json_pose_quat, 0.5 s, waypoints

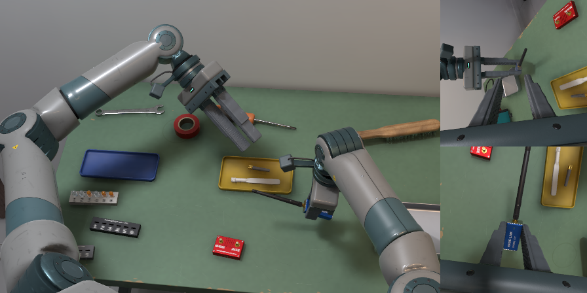R 610 253 86, -2 21 -98, 74 66 12, 27. L 571 410 191, 12 -86 -50, -27 45 -85, 40. Camera 56 -318 1395, 31 50 -81, 79 -61 -8
{"right": {"position": [0.610, 0.253, 0.086], "rotation": [0.053, -0.403, -0.909, -0.091], "gripper": 0.027}, "left": {"position": [0.571, 0.410, 0.191], "rotation": [0.016, 0.150, -0.852, 0.501], "gripper": 0.040}}

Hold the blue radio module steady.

{"right": {"position": [0.593, 0.242, 0.101], "rotation": [0.118, -0.647, -0.746, -0.105], "gripper": 0.017}, "left": {"position": [0.570, 0.410, 0.190], "rotation": [-0.035, 0.058, -0.863, 0.501]}}
